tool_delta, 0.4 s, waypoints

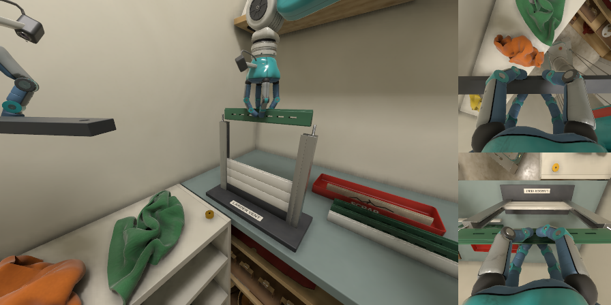R 85 48 423, 1 100 -3, -5 3 100, 11, tips 0 -12 122, 12 0 122, 0 13 122, -13 0 122. L -274 27 163, 1 100 1, 79 -1 61, 37, tips 0 25 122, 25 0 122, 0 -25 122, -24 0 122. Base. Head -12 21. Camera 364, 0 36 93, 100 0 0

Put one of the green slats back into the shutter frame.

R501502513500500500489t500517489i474500482m501475483r525500483 L500500499500500500485t499480490i477507489m492524488r530507483
